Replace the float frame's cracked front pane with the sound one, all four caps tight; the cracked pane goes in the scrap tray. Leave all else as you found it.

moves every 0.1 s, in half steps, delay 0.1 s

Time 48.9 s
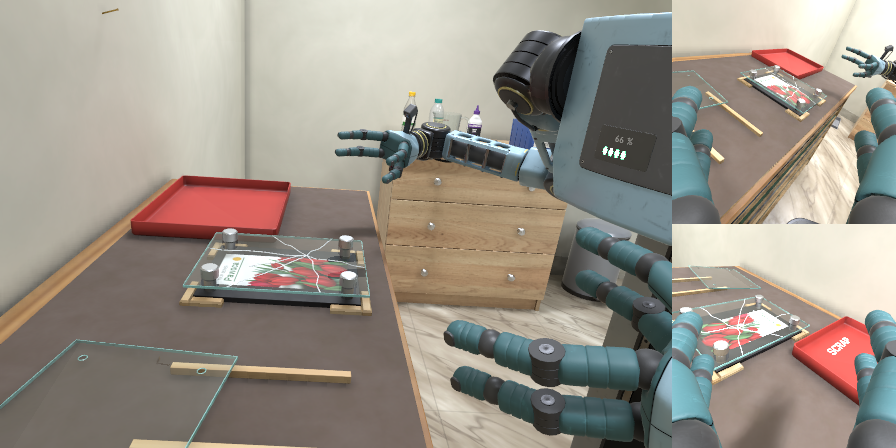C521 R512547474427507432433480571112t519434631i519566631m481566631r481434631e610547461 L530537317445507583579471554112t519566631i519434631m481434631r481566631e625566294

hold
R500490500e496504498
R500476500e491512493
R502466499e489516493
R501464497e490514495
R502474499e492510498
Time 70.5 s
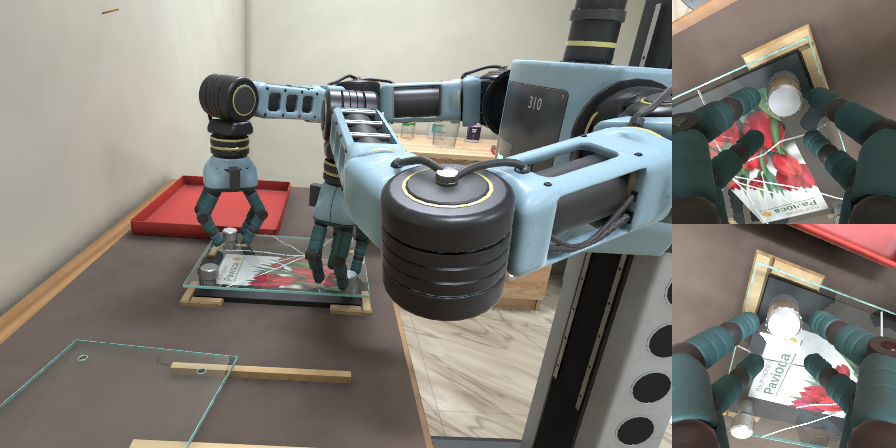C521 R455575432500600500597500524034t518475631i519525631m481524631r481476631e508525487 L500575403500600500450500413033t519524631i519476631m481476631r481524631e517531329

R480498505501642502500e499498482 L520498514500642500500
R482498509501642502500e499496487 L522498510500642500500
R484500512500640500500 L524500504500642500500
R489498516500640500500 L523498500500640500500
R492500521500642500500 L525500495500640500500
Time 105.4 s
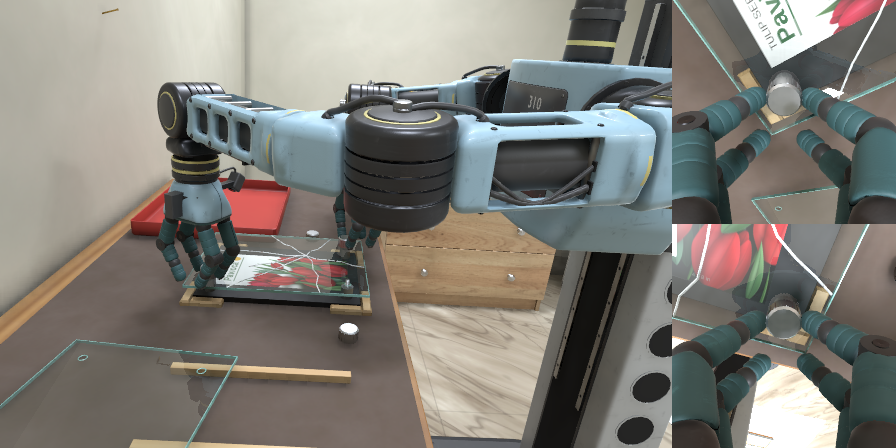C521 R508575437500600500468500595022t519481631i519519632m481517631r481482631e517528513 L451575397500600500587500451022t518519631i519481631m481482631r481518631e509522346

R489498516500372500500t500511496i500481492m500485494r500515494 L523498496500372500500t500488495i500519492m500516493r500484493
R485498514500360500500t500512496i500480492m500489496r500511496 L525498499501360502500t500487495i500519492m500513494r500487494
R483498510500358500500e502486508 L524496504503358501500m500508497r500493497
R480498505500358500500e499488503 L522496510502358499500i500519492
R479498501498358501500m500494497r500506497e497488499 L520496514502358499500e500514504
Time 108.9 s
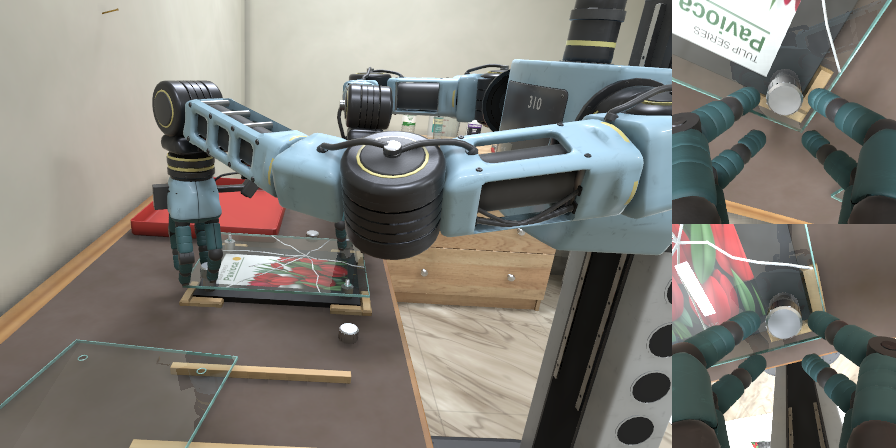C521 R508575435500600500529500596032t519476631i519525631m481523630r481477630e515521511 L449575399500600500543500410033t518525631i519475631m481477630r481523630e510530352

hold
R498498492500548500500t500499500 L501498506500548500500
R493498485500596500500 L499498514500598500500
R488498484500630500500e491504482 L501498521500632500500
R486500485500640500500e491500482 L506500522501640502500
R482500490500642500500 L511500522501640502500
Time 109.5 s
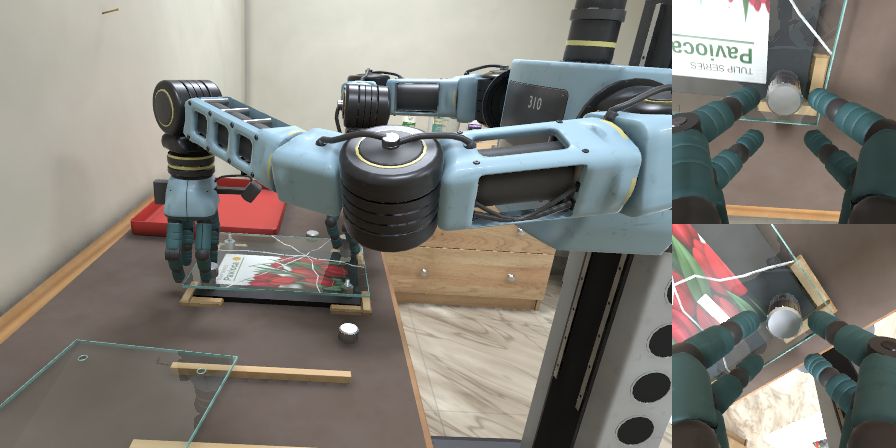C521 R507575433500600500568500573033t519475631i519525631m481524631r481475631e514522509 L449575401500600500498500400033t518525631i519475631m481476631r481524631e509528354

R481500492500642500500 L514498520499642503500
R480498498500642500500 L516496516498642501500
R480498502500642500500 L521498511498642501500
R481498507500642500500e502504503 L523500507500640500500
R482500513500640500500e504500507 L524500502500640500500
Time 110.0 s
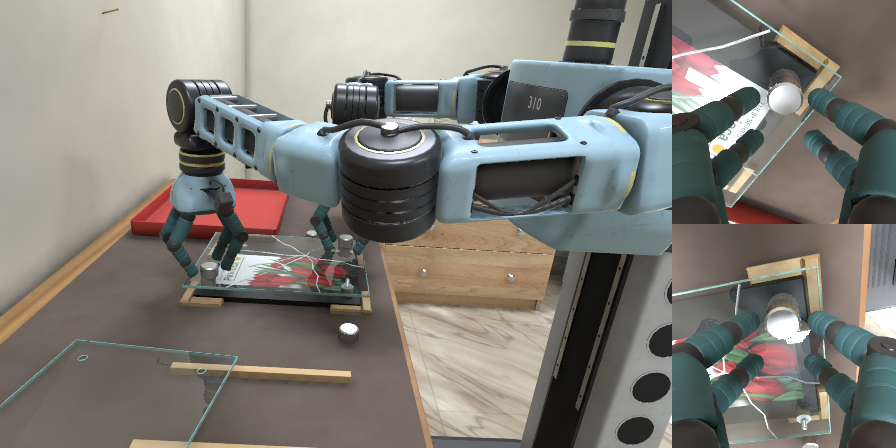C521 R503575431500600500596500472033t519475631i519525631m481524631r481475631e514523507 L452575405500600500410500456033t518525631i519475631m481476631r481524631e509527354

R486500515500640500500e505500509 L524498497500642500500
R491500520500642500500e507502512 L524498493500642500500
R495498522500642500500 L522498489500642500500
R499498522500642500500 L519498484500640500500
R503498521500642500500 L515498479500642500500
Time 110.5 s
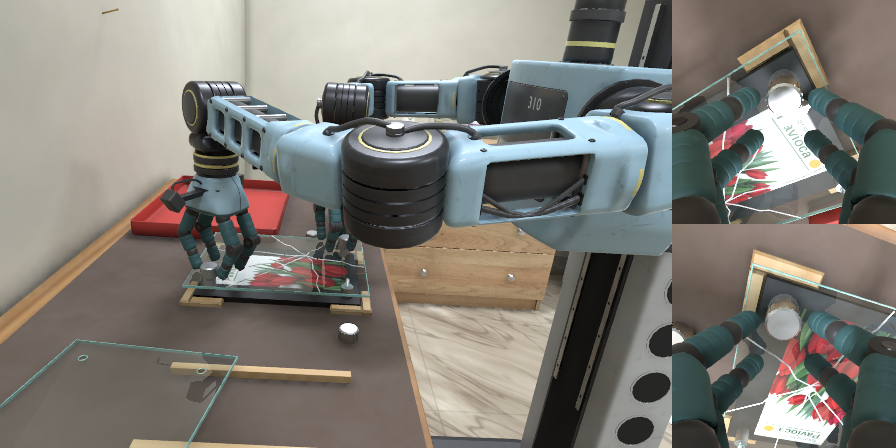C521 R499575435500600500520500402033t519475631i519525631m481524631r481475631e515523510 L456575405500600500419500559033t518525631i519475631m481476631r481524631e509526349

R510500520500642500500 L513500478500642500500
R513500518500642500500e511502519 L507500477500642500500
R516500516499640498500 L503500477500640500500
R522500513499640498500 L496498477498640501500
R523498507499642498500 L490498480501642502500
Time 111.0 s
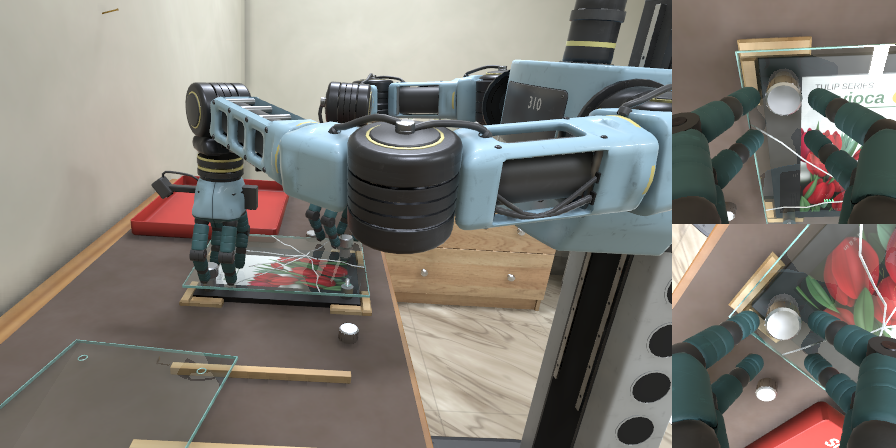C521 R501575440500600500422499438033t519475631i519525631m481524631r481475631e518525514 L458575400500600500515500599033t518525631i519475631m481476631r481524631e510525344

R524498502502642499500 L487498482500642500500
R524498497502642499500e500504500 L484498484500642500500
R524500493500642500500 L482498490498642501500
R522500489500642500500t500506500i500495500m500495500r500505500 L480498493499642503500t500496500i500505500m500505500r500495500
R519500484500642500500 L481500500501642502500
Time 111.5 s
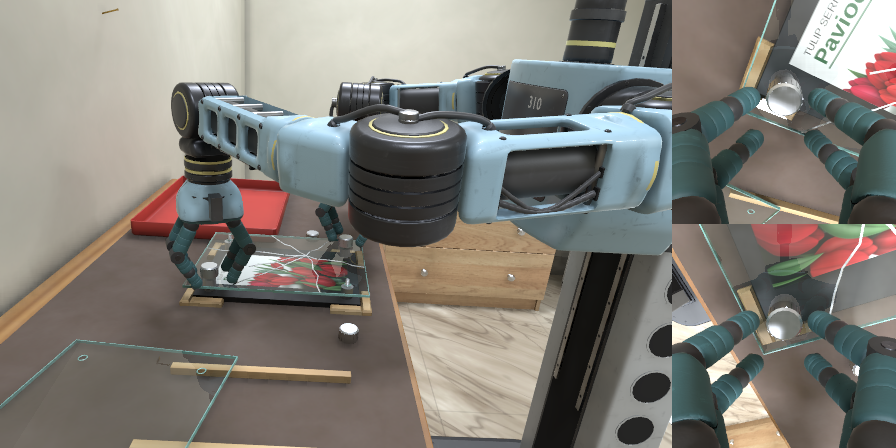C521 R506575440500600500409500541033t519475631i519525631m481524631r481475631e519526515 L455575397500600500595500532033t518525631i519475631m481476631r481524631e510523343

R515498482500634500500t500506500i500495500m500495500 L481500504500634500500m500505500
R509498488500592500500t500504500i500495500m500495500r500505500 L488498503500592500500t500496500i500505500m500505500r500495500
R504498495500538500500t500503499i500496499m500497499r500503499 L496498500498538501500t500496500
R499500505500466500500t500507498i500489497m500490497r500510497e502492508 L508498498500466500500
R496500512500408500500t500512495i500483493m500485494r500516494 L517498497500408500500t500497499i500507498m500506498r500494498
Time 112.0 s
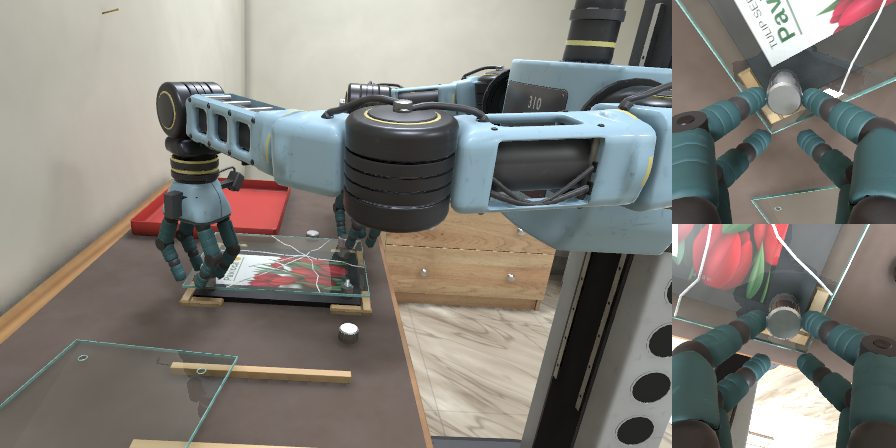C521 R508575437500600500468500595022t519481632i519520631m481518631r481482631e517529513 L451575397500600500588500452022t518519631i519481631m481482631r481518631e509521346

R489498516500374500500t500513494i500481492m500484493r500516493 L524498497500374500500t500493497i500514494m500513495r500488495
R486498515500360500500t499514495i500480492m500487495r500513495 L525498499500362500500t500489495i500520491m500517492r500483492
R481498511500358500500r500507497 L524498504500358500500i500519492
R480498505499358503500m500493497e500486504 L524498509502358499500t501488496i500520492m500509496r500490496
R479496501499358503500 L520496514502358499500r500492497
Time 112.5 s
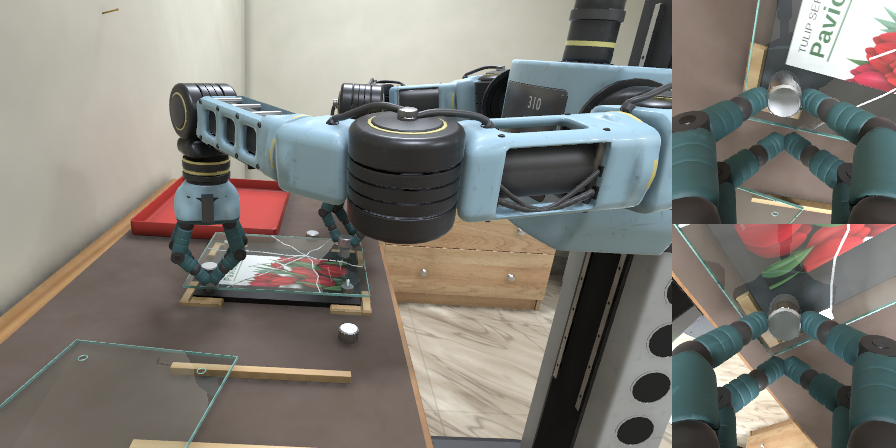C521 R505575440501600500407501536019t519483631i519518631m481506627r481494627e519527515 L455575397500600500593500536019t518518630i519483631m481494626r481506626e510523343

R479496496498358501500t500512496i500482493m500496498r500505498 L517496517500358500500e501514506
R481496492500358500500t500510496i500485494m500498499r500502499 L512496521500358500500
R483498487500358500500t500509497i500487496m500499500r500501500 L508496521500358500500
R487498482501358502500t500508497i500489496m500501500r500499500 L502496522501358502500
R490498480501358502500e487490482 L499496522500358500500
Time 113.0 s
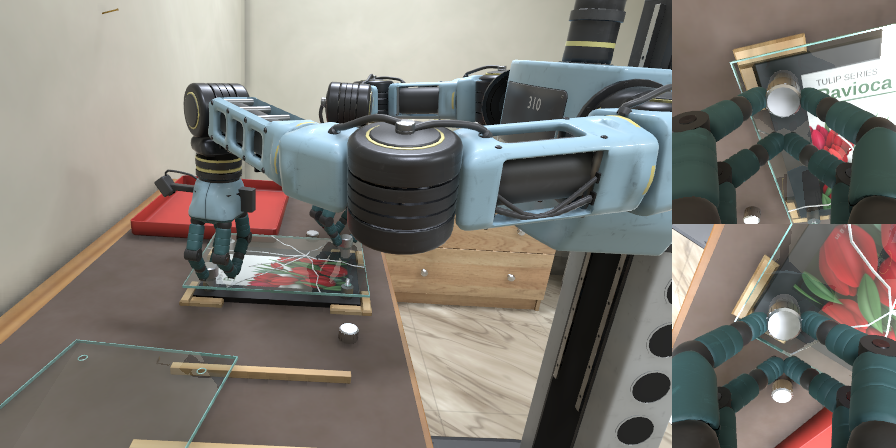C521 R501575439500600500425500434019t518483631i519518631m481506627r481493627e518525514 L458575401500600500511500599019t519517630i519482631m481494627r481506627e510525344

R496498477500358500500m500501500r500499500 L493496520500358500500
R498496478500358500500t500510497i499487495m500498499r500502499 L490496518500358500500
R504496476498358501500t500513496i499483494m500494498r500506498 L486496515501358502500
R510498478498358501500t500514495i499481493m500492497r500508497 L484496512501358502500
R514498480500360500500i499481492m500493497r500507497e492494486 L483496506501358502500
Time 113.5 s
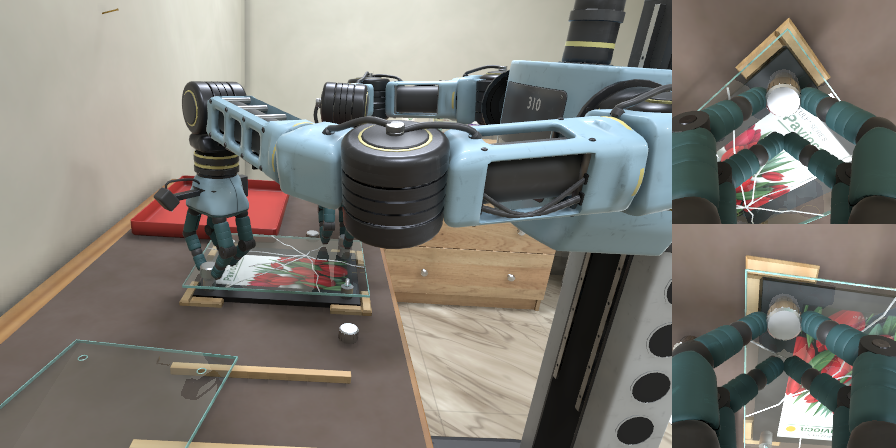C521 R499575435500600500525500403019t518483631i519518631m481507627r481493627e515524509 L456575405500600500416500555019t519517630i519482631m481494627r481506627e509526350

R517498483500360500500t500510496i499484494m500497499r500503499e493492488 L480496502500358500500
R521496488500358500500t500508498i499488496m500501501r500499501e495490491 L481496495500358500500
R523496491500358500500t500506498i499491497m500504501r500496501 L483496491500360500500
R524498497501358502500t500504499i499493498m500505502r500495502 L485496486500360500500
R524498502501358502500t500504499i499494498m500506502r500495502 L488496484500358500500
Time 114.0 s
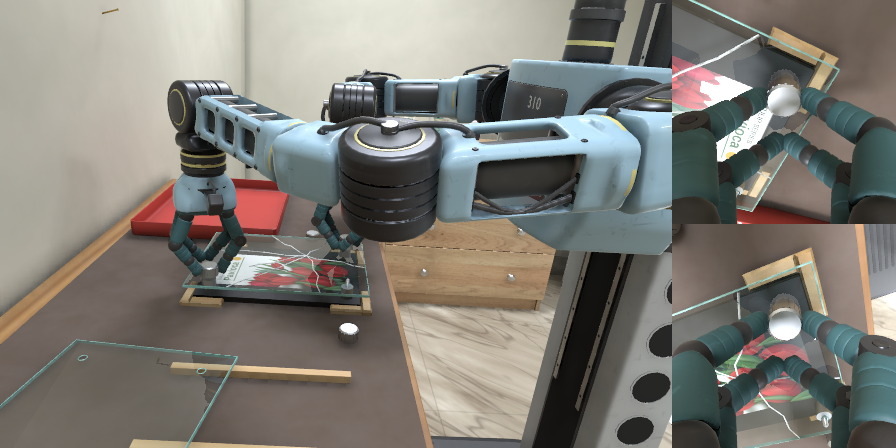C521 R503575431500600500597500477020t518483631i519519631m481507628r481492628e513522507 L451575405500600501413500451018t519517630i519483631m481494627r481506627e509526354

R525498506500358500500t500503499i499494498r500495501 L490498480500358500500
R522498510500358500500t500505499i499493498m500502501r500498501 L495496480500358500500e503514498
R518498515500358500500i499492498e508492516 L500496477500358500500i501520492
R515498517500366500500i499493498m500498499r500502499e509492518 L505496478500366500500t500492497i501515494m500506497r500494497
R510498513500408500500t500502499i500498499m500499499r500501499e507492515 L505496485500406500500t500497499i500505498m500502499r500498499
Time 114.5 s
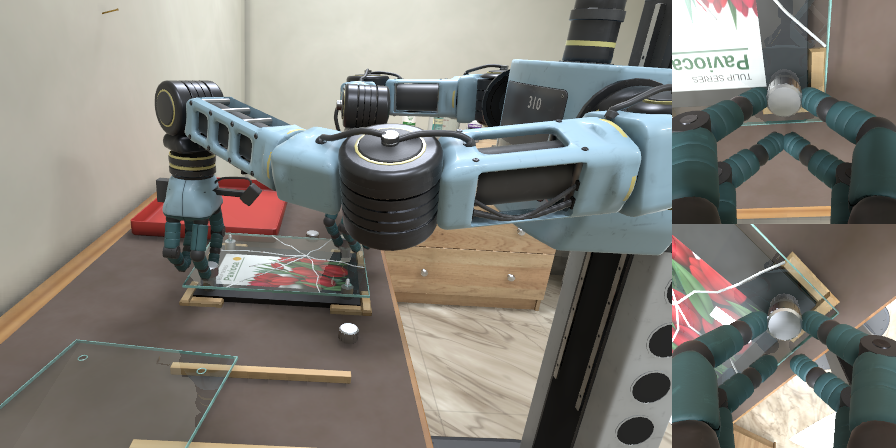C521 R507575433500600500565500576020t519482631i519519631m481512630r481487630e514522509 L449575401499600501503501400018t519517630i519483631m481494627r481506627e509528353

R507498508500454500500t500499500i500501500m500501500r500499500 Lt500501500i500499500m500499500r500501500
Rt500497500i500504500m500504501r500496501 Lt500503500i500497500m500497500r500503500
Rt500495500i500506500m500507501r500493501 L502498499t500505500i500495500m500495500r500505500
Rt500494499i500506500m500510501r500491501 Lt500507500i500494500m500488502r500512502
Ri500503500m500509501r500492501 Lm500487503r500513503
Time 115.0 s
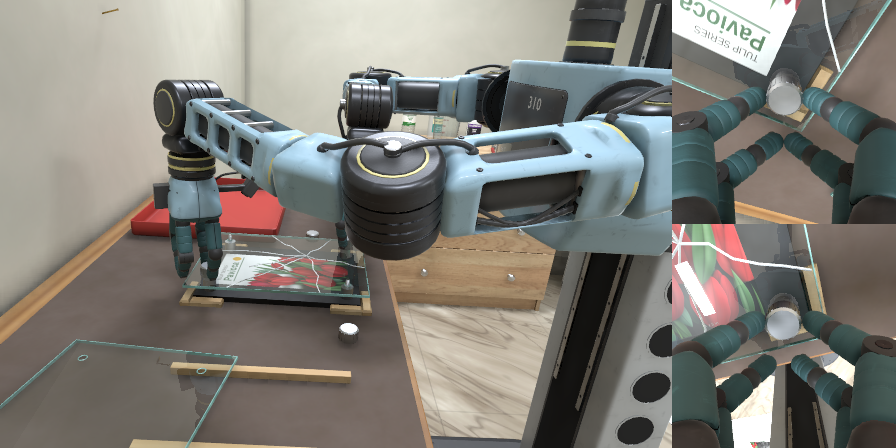C521 R508574435500600500529500596027t519479632i519522631m481514630r481485630e515521511 L449575399499600500543500410025t519521630i519480631m481491627r481509627e510530352

Rt500498500m500507501r500494501 Lt500501501i500498500m500488503r500512503
Rr500496501 Lm500492502r500508502
hold
Lm500497501r500503501
Rm500501500r500499500
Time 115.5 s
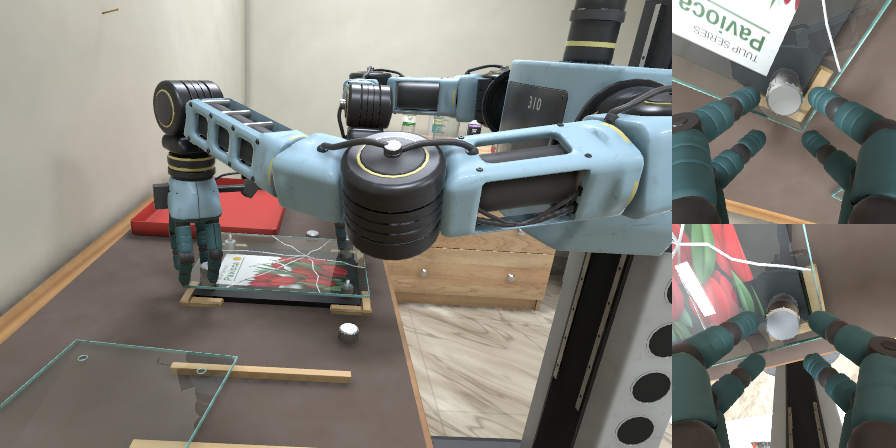C521 R508574435500600500529500596034t519475631i519525631m481524631r481477631e515521511 L449575399499600500543500410033t519524631i519475631m481477630r481523630e510530352

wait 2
R498500492500548500500 L501498506500548500500
R493500485500596500500 L499498514500596500500
R490500483500632500500 L501498521500630500500
R486498485500640500500 L503500521500638500500
R484498489500642500500e493504485 L510498520500642500500
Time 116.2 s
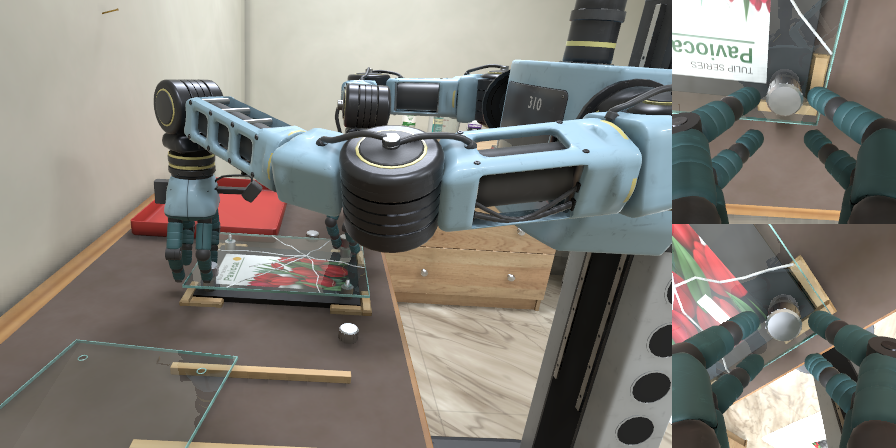C521 R507575433500600500569500573034t519475631i519525631m481524631r481476631e514522509 L449575401500600500499500400032t519524631i519475631m481476631r481524631e509528354

R480500493500642500500e496498493 L514498520498642501500
R478500499500642500500 L519498516499642503500
R480500502500642500500 L522500513500642500500
R481498507500640500500 L523498507500642500500
R483498510500640500500 L524498502500642500500
